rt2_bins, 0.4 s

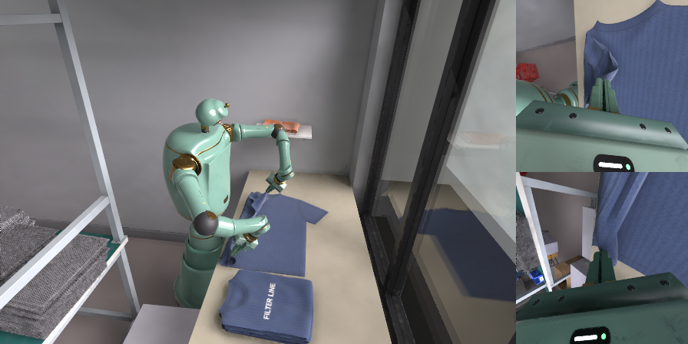R 299 -280 867, -57 -17 -81, 66 49 -57, 2. L 329 221 926, -53 26 -80, 82 -8 -57, 2. Base. Camera 726 -1291 1877, -26 84 -47, 96 30 1

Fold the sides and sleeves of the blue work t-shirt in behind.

0 135 130 122 118 143 128 255 142 130 105 130 146 128 245 128 128 128
